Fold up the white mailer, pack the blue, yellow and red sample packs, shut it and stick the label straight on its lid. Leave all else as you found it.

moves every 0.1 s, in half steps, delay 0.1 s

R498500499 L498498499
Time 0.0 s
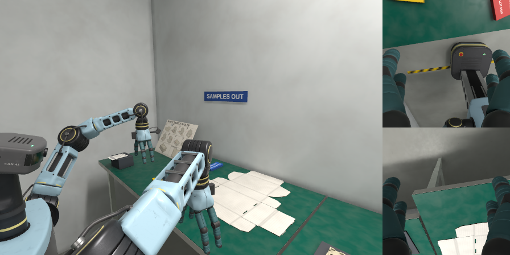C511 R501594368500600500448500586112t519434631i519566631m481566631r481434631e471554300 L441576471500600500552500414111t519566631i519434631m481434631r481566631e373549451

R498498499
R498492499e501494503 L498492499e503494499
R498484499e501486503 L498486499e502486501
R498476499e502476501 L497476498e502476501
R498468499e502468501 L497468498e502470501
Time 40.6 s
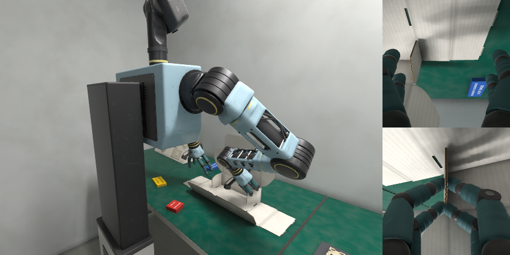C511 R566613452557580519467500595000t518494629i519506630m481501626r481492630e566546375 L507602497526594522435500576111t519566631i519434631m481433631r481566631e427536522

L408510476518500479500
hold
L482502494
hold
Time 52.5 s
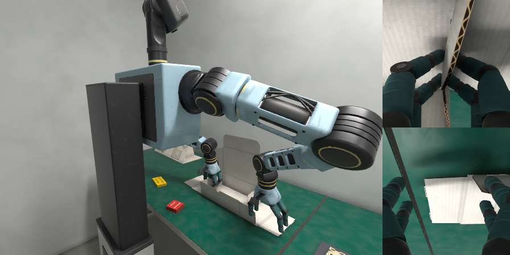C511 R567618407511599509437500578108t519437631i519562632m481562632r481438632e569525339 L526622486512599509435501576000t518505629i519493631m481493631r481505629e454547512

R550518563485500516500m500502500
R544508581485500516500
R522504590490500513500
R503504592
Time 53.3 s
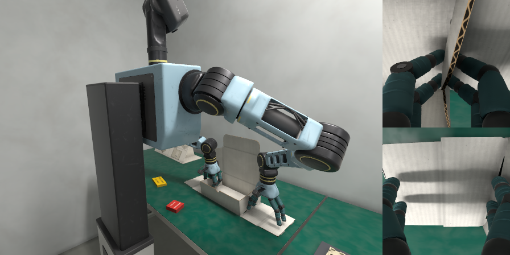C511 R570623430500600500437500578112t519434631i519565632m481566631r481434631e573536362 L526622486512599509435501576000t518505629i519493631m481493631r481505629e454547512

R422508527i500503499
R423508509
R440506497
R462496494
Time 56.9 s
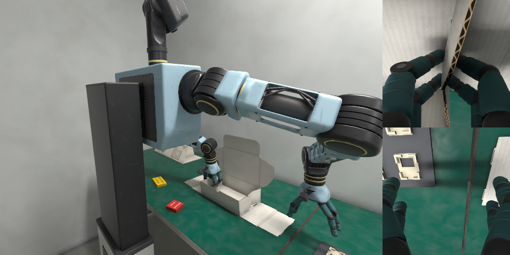C511 R599609396504600496437505577112t519434631i519566631m481566631r481434631e571517337 L526622486512599509435501576000t518505629i519493631m481493630r481505629e454547512

R545582544
R541576539
R527558528
R514540515
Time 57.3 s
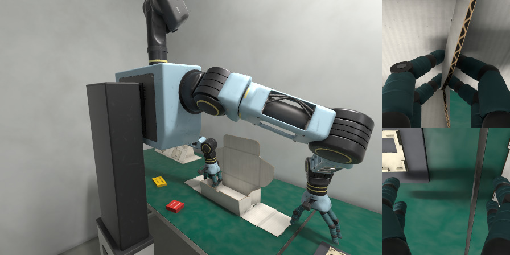C511 R606622401503600496437505577112t519434631i519566631m481566631r481434631e574524347 L526622486512599509435501576000t518505629i519493631m481493630r481505629e454547512

R504528508
R496522512
R487514520
R484508525
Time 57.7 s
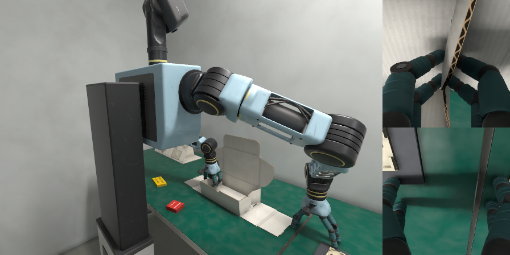C511 R606626403503600496437505578112t519434631i519566631m481565632r481434631e574528351 L526622486512599509435501576000t518505629i519493631m481493630r481505629e454547512

hold
R491502516499500502500m500505498
R493492512499500502500m500508497
R493480512504500505500m500510496
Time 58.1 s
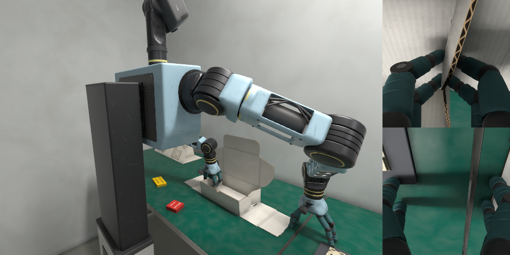C511 R605625404503600497437504578112t519434631i519562632m481559634r481434631e574528351 L526622486511599509435501576000t518505629i519493631m481493630r481505629e454547512

R492472514508500509500i500506498m500512495
R488466519515500514500i500508497m500514494
R485466524518498516500i500509497m500516494
R480468530520498517500i500511496m500518493
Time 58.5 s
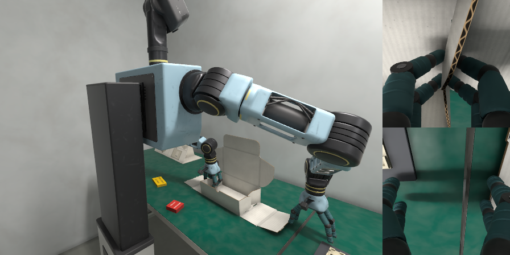C511 R604621405499600502438498578110t519434631i519560633m481557634r481434631e574526348 L526622486511599509435500576000t518505629i519493631m481494630r481506629e453547512

R475472536520498517500i500513495m500520492
R480478530i500514495m500523491
R493488512504500505500i500515494m500524490
R509508494491500496500t500503501i500503499m500506498r500504501
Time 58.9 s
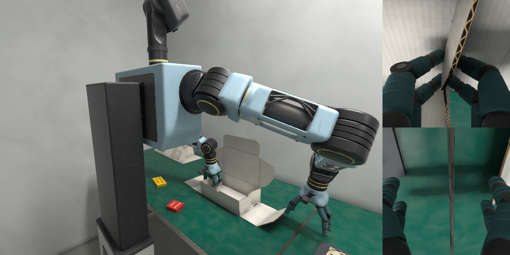C511 R602615408490599513438484577112t519434631i519568630m481566631r481434631e573523345 L526622486511599509435500576000t518505629i519493631m481494630r481506629e453547512

R522532477482500487500t500507502i500489503m500490502r500509503
R525550476478498483500t500509503i500481506m500482505r500513504
R516560485482500484500t500508503i500482505m500484504r500513504
R504552501487500488500t500505501i500490502m500491501r500508501
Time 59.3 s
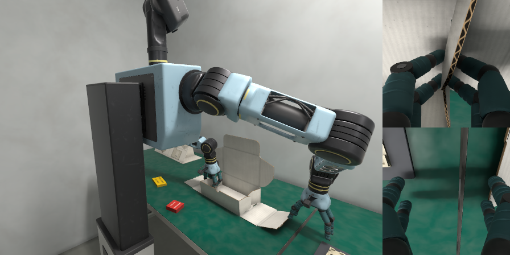C511 R605620405496600505437494578101t519441633i519558633m481556634r481443634e573525346 L526622486512599509435501576000t518505629i519493631m481494630r481505629e453547512

R490534517494500495500t500504500i500492501m500493501r500507501
R482512527505500504500t500496497i500507496m500507496r500492496
R481500528516500515500t500499498i500507496m500506497r500493496
R480490530528500523500t500508499i500506497r500499497
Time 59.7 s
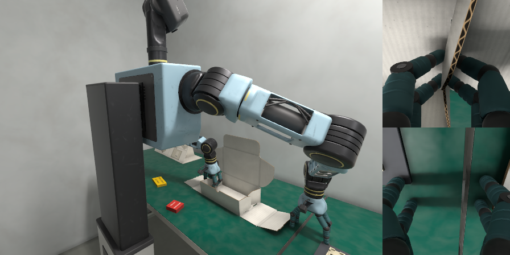C511 R603625406497600503437496578100t519437631i519554633m481550633r481445633e573528350 L526622486511599509435501576000t518505629i519493631m481494630r481505629e454547512

R476484535535500529500t500506500i500501498m500502498r500500498
R466478545539500532500t500514501i500499498m500501498r500503499
R460476553540500533500t500509502i500499499m500500499r500503500e497500490
R455472556539500532500t500507501i500498499m500498499r500504500
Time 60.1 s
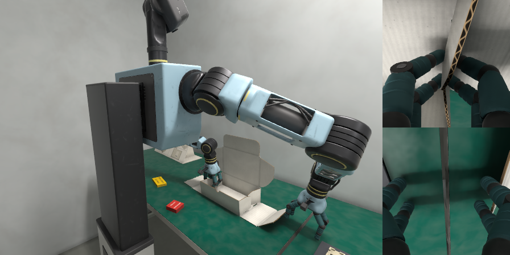C511 R600621411484597520439474575088t519446631i519550632m481548632r481446631e573528347 L526622486511599509435500576000t518505629i519493631m481494630r481506629e454547512

R452468554537500531500t500505500i500496500r500505500
R444458551534500528500m500496500
R431446548531500526500t500504500i500496500m500497499r500504500
R416442552524500521500t500505499i500496498m500495495r500504500
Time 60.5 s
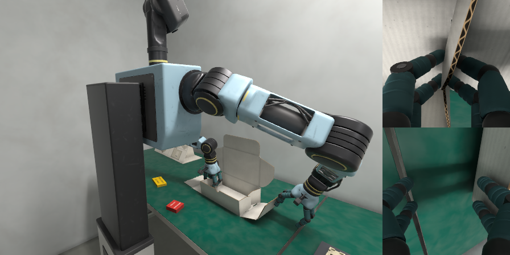C511 R589614420468585541446448566076t519453631i519545632m481545631r481451631e571527344 L526622486511599509435501576000t518505629i519493631m481494630r481505629e454547512

R403448555520498517500t500505497i500496494m500496494r500505500
R396460564515498514500t500505495i500496491m500496491r500510489
R394476570512498511500t500505491i500498491m500497492r500505496
R399488577507500508500t500505491i500497492m500495492r500505491e504514521
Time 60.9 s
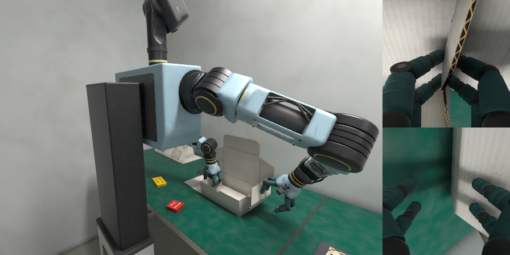C511 R575607428462579548450438561064t519458627i519538625m481539624r481458628e570526342 L526622486511599509435501576000t518505629i519493631m481494630r481505629e454547512

R410502582t500505492i500496493m500496494r500505492
R429510577500500500500t500506493i500495494m500494494
R449520561497500498500t500507494i500494494m500494494r500506493
R467526543489500492500t500507494i500495495m500494495r500506494
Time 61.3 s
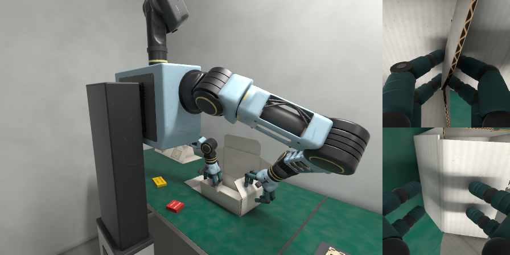C511 R561607440460577550451436560050t519466617i519532616m481532616r481464619e571529346 L526622486511599509435501576000t518505629i519493631m481494630r481505629e454547512

R481530526479500484500t500506495i500496496m500496496r500507494
R490530517470500477500r500506495
R497530510465500471500t500501500m500499500r500501500
R500524507468500473500t500501500i500497499m500496499r500503500
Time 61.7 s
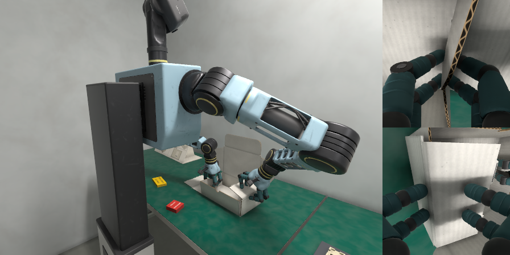C511 R558611444466585541447447566038t519473611i519527611m481527612r481471613e572532352 L526622486511599509435501576000t518505629i519493631m481494630r481505629e454547512

R502518507479500482500t500502500i500495499m500495499r500503501
Rt500504498i500495498m500495498r500506497
Rr500506497
hold
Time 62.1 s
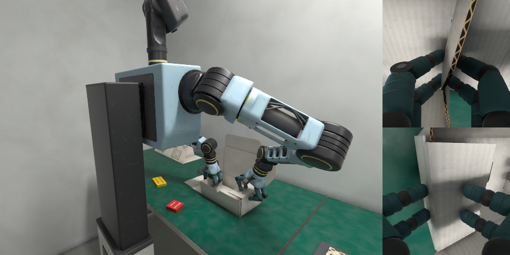C511 R558613444475592531442460571035t519474611i519525611m481525611r481473613e574533358 L526622486512599509435501576000t518505629i519493631m481494630r481505629e454547512

hold
Rt500501499i500498499m500499499r500503498
R503506502497500498500i500499500r500501499 L497526508t501479487m500535475r500467477
R503512502486500489500t500500499i500501500m500501500 L499514504t501480488i500532477m500534477r500468479
R503520502474500481500t500500501 L500504500i500531478m500533478r500469480
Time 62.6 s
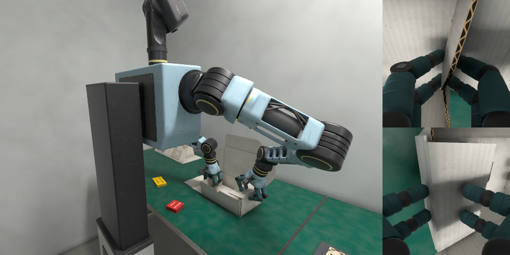C511 R558613444475592531442461571034t519474610i519524610m481524610r481473612e574533358 L526622486512599509435501576000t518505629i519493631m481494630r481505629e454547512

R503526502469500474500r500500499 L500502500t501481489i500530479m500532479r500470481
R504530501468500473500t500501500i500499500m500499500r500501499 L500504500i500530480
R507530498472500474500t500501499 Lm500532479
R506530495472500477500t500500499i500499500e499510554 Lt500482489i500529480r500471481
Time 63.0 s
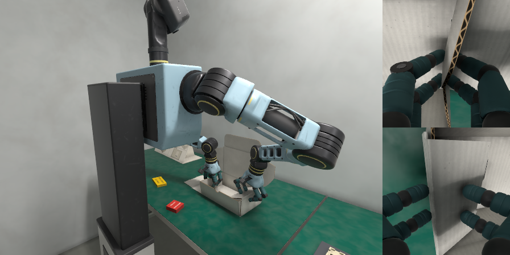C511 R559617444487598515438480576034t519475611i519525609m481525609r481474611e574535366 L526622486510599508435500576000t518505629i519493631m481493631r481506629e454547512

R507532490471500475500m500501500
R508532489471500475500t500498501i500503502m500503502r500499500
R510528487476500479500i500503503m500503503
R510526487i500505505m500503503
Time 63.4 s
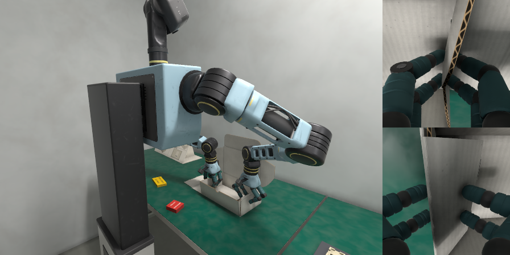C511 R559620444499600501437499578033t519474611i519523607m481526610r481474611e574536375 L526622486510599508435500576000t518506629i519493631m481493631r481506629e454547512

R502500497505500504500i500507507 L502500497500500500500
Ri500508508m500502501
Ri500509509m500501501
L501500498t501482490i500529481m500531480r500471482
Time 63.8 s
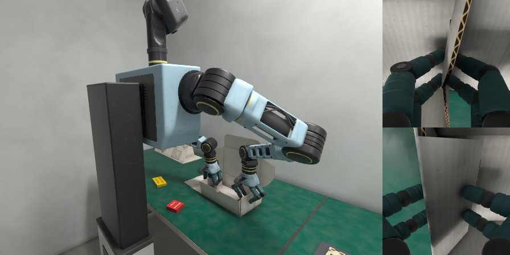C511 R559620444498600501437498578038t519473611i519527611m481528612r481474611e574536374 L527622486511599509435501576000t518506629i519493631m481493631r481506629e454547512

Ri500504503
Ri500502501
R500502497498500499500i500501500m500499499
R503512492494500495500i500499499 L496504499499500504500
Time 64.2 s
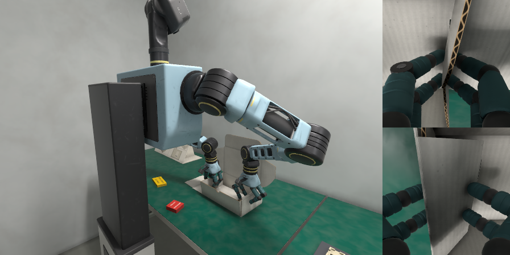C511 R560620444498600501437498578042t519473611i519531615m481528612r481473611e574536373 L527622486511599509435501576000t518506630i519493631m481493631r481505630e454547512

R507522488488500489500i500498498 L496506499
R507524488i500498498m500499499 L493506500498500506500
R507520488i500498498
Ri500498498
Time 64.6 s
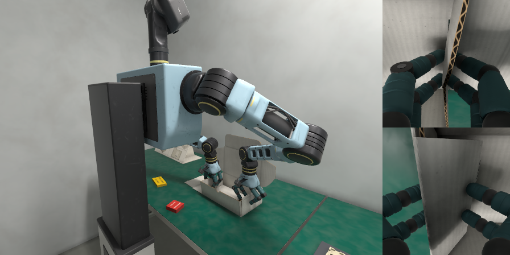C511 R560621444502600498437503577040t519473611i519529613m481526611r481473611e573537375 L527622487510599509435500576000t518506630i519493631m481493631r481505630e454547512

hold
Rm500502502r500499501
hold
R509524484495500496500i500498498
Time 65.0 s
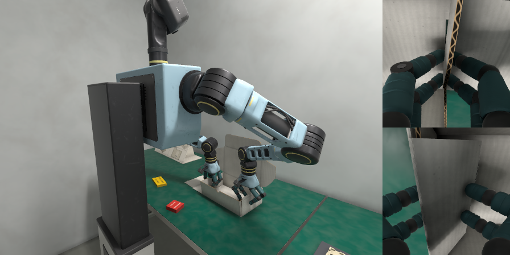C511 R560621444503600498437503578039t519473611i519528612m481525610r481473611e573537376 L526622487510599508435500576000t518506630i519493631m481493631r481505630e454547512

R514544478m500503503 L499504494
R516554475t500503498i500499500m500501501r500503498
R518552473t500502499i500497500m500497499r500503499
R519548472494500495500t500504498i500497500m500493496r500506498 L500504493
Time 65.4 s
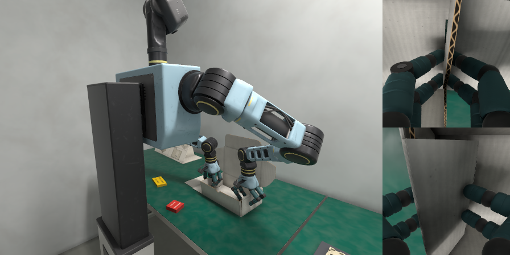C511 R559623444502600498437503578036t519473611i519525609m481527611r481472612e573538376 L526622487510599508435500576000t518506630i519493631m481493631r481505630e454547512

R506502495500500500500 L506500495502500501500
Ri500497501
hold
L501500498499500502500
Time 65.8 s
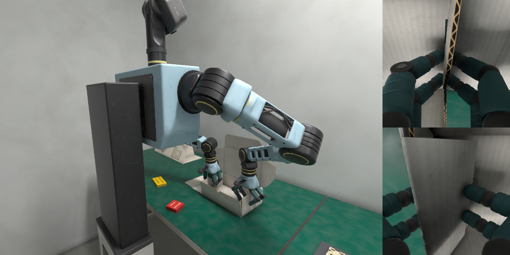C511 R560623444500600498438501578036t519473611i519526610m481526610r481473612e573538375 L527622487510599509435500576000t518506630i519493631m481493631r481505630e455547512

L497500500
hold
R501506496 Lt501486493i500522487m500525486r500478487
R503516492498500496500i500495499r500506497 Lt500495498i500508496m500509496r500492496
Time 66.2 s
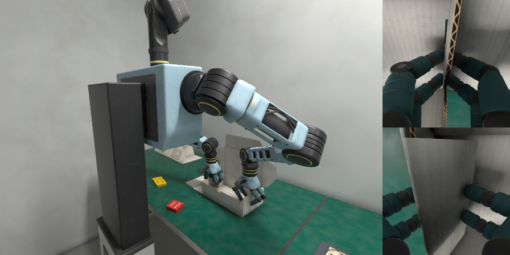C511 R560623444501600499437502578036t519473611i519526610m481525610r481473612e573538375 L527622487510599509435500576000t518506630i519493631m481493631r481505630e454547512

R506526485495500494500t500505498i500494499m500494498r500507497 Lt500501500i500499500m500499500r500501500
R510536480493500492500m500493498 Lt500503500i500497500m500497500r500503500
R512544477492500491500m500493497 Lt500505500i500495500m500495500r500505500
R512544477 L500494500495502506500t500514500i500487499m500487499r500514500
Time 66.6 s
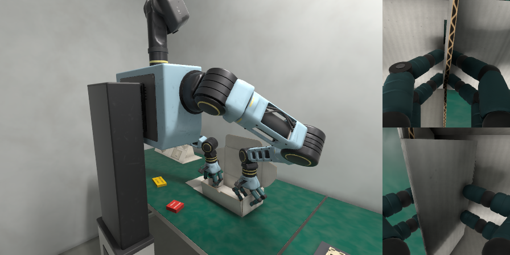C511 R560623444503600498437503578034t519474610i519525609m481524609r481474611e573538376 L526622487510599509435500576002t518508630i519490631m481490631r481508630e454547512

L502486504489504512500i500489500r500513501
R513542477 L502478507485506516500t501509501i500492500m500492500r500510501
R507502498500500500500 L508504496504500498500
R507502498500500500500
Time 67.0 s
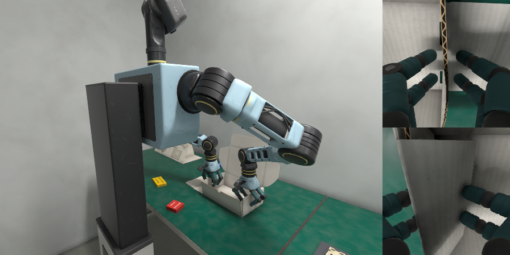C511 R560624444503600497438504578034t519474610i519524608m481524608r481474611e572538376 L525620488505600504436500577024t518520630i519480631m481479631r481520631e455546513

hold
L502502494502498497500
hold
hold
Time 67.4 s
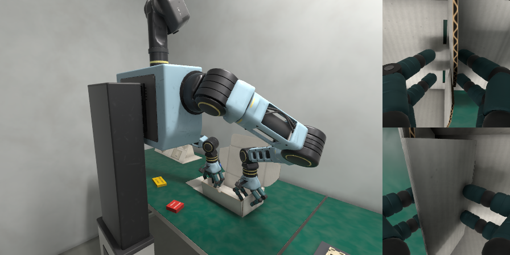C511 R561623443502600498438503578034t519475610i519525609m481525609r481474611e573538376 L527621487509599508435499576026t519521631i519479631m481479631r481521631e455547512

Ri500493498m500492496r500507497 L500500500496500505500
L503498500493502510500
Rt500505498i500492498m500491496r500508497 L504496501489504512500
L504496501488504513500
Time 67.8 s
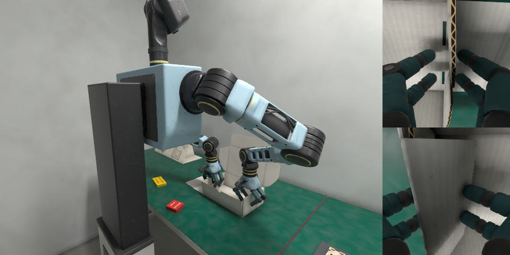C511 R561623444502600498438503578034t519474610i519525609m481524609r481474611e573538376 L527621487506600505436499576026t519521631i519479631m481479631r481521631e456547512

Ri500493498 L504496501490502510500
hold
Rm500492497
Lt500496500i500503500m500504500r500497500
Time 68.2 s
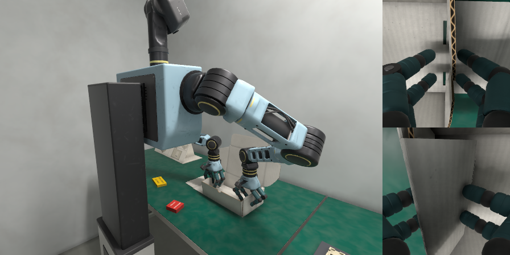C511 R561623444503600498438503578034t519474610i519525609m481524609r481474611e573538376 L527621487501600500436500577026t519521631i519479631m481479631r481521631e457546512

L498500499t500495500i500505500m500505500r500495500
Lt500495500m500505500
Lt500495500i500505500m500505500r500495500
Lt500495500i500505500m500505500r500495500
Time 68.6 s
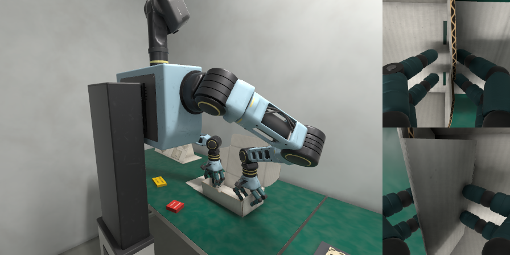C511 R561623444503600498438503578034t519474610i519525609m481524609r481474611e573538376 L527621487500600500436500577017t519516631i519483631m481483631r481517631e457546512

Lt500495500i500505500m500505500r500495500
Lt500495500i500505500m500505500r500495500
Lt500495500i500505500m500505500r500495500
Lt500494500i500505500m500505500r500495500
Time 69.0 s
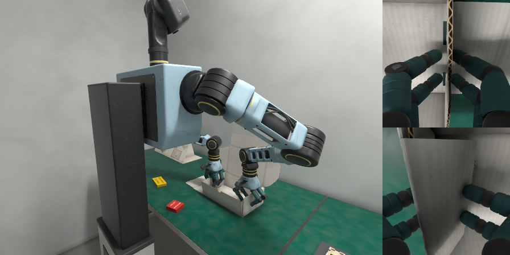C511 R561623444503600498438503578034t519474610i519525609m481524609r481474611e573538376 L527621487500600500436500577007t519511631i519488631m481488631r481512631e457546512

Lt500494500i500505500m500505500r500495500
Lt500499500i500505500m500505500r500495500
Lt500496498i500505498m500505498r500495498
Lt500487493i500519490m500518490r500482490
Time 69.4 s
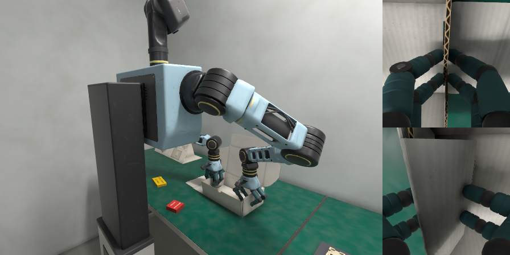C511 R561623444503600498438503578034t519474610i519525609m481524609r481474611e573538376 L527621487500600500436500577000t519507632i519491632m481492632r481509632e457546512

Lt500479487i500529480m500529480r500471480
Lt500477485i500533476m500532476r500467476
Li500532477m500531477r500468477
hold
Lt500478487
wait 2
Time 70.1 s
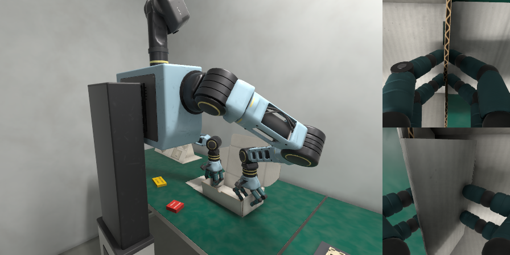C511 R561623444503600498438503578034t519474610i519525609m481524609r481474611e573538376 L527621487500600500437500577000t519505630i519493631m481494630r481507631e457546512

hold
hold
L498496499
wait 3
L498502499
L498508499
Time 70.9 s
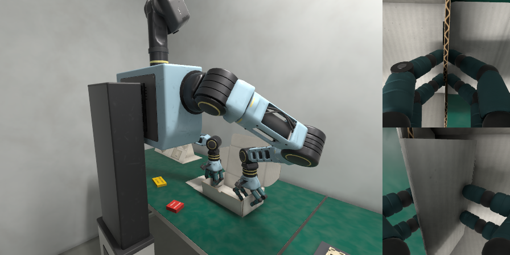C511 R561623444503600498437503578034t519474610i519525609m481524609r481474611e573538376 L527621487500600500437500577000t519505630i519493631m481494630r481507631e457546512

L498512499
L498514499
L498518499
L497522500
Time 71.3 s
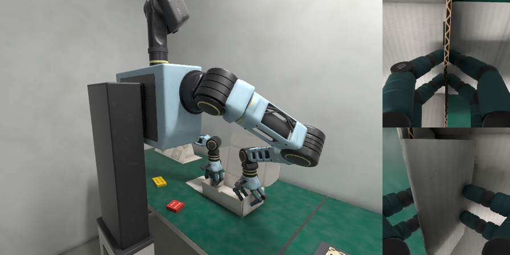C511 R561623443503600498438504578034t519475610i519525609m481524609r481475611e573538376 L527621487501600500437500577000t519505630i519493630m481494630r481507631e457546512

hold
hold
hold
R500502500t500503499i500494499m500494498r500505498 L497520500500500500500t500478486i500533477m500532476r500467476
R499500502t500501499i500498499m500498499r500502499 Lt500477486i500534476m500533475r500467475
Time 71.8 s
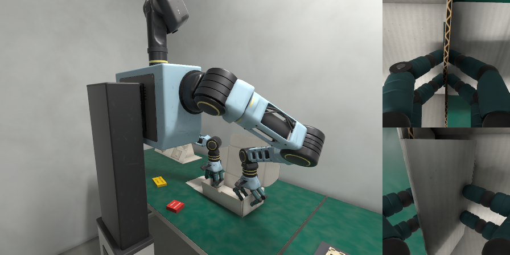C511 R561623443503600498438504578034t519475610i519525609m481524609r481475611e573538376 L527622487500600500437500577000t519505630i519493630m481494630r481507630e458546511

R498498503t500499500i500501500m500501500r500499500
R498496503t500498501i500502501m500502501r500498502
R498496503t500498502i500502502m500502502r500497503
Rt500499502
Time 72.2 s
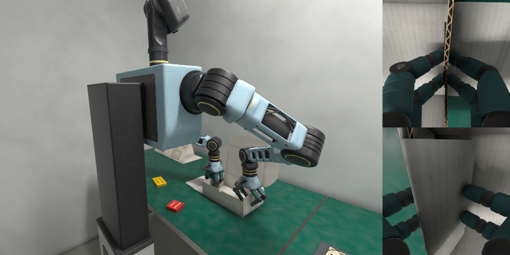C511 R561623444503600497438504578037t519473612i519526610m481525609r481472613e573538376 L527622486500600499437501577000t518505630i519493630m481494630r481507630e458547511

Rm500502501
Ri500502501
Rr500503498
Rm500502501
hold
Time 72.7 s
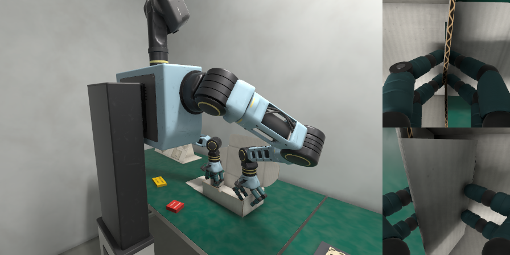C511 R561622444503600497438504578039t519472613i519527611m481526610r481472613e573538376 L527622486501600500437501577000t518505630i519493630m481494630r481507630e458547511

hold
R498500503r500502499
R496500505
Rt500501500
Rr500503499
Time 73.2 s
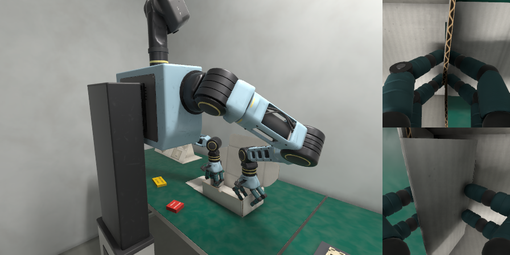C511 R561623444503600497438504578039t519472613i519527611m481527611r481472613e572538377 L527622486501600500437501577000t518505630i519493630m481494630r481507630e457547511

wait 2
L495518504
Rr500504498 L495520504
Rm500502499 L495522504503500500500
L495524504
Rt500501499r500504498 L494526505504500498500
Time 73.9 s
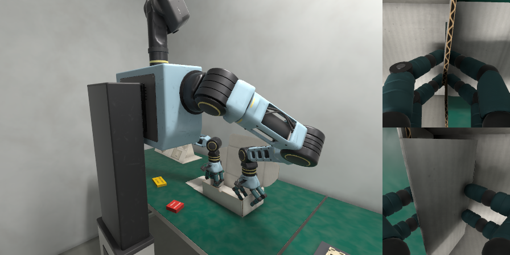C511 R561622444503600497438504578039t519472613i519527611m481527611r481472613e572538377 L527623486501600500437500577000t518505630i519493630m481494630r481507630e458547511

Ri500502501 L494528505
R498500503 L494526505501500498500
Rr500504498
Rt500501500
